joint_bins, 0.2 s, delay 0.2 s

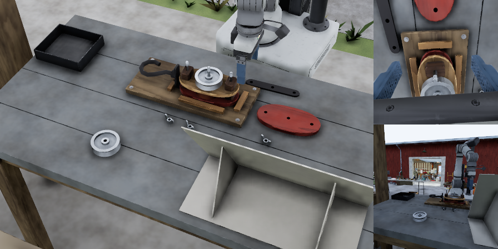R joints -21 2 118 0 60 -79, 427 143 980, 0 1 -100, 99 16 0, 96. Torso joints 387. Base. Camera 1413 615 1932, -56 -39 -73, -53 84 -4

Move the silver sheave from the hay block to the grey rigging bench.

150 129 132 128 123 106 223 128 128 128 128
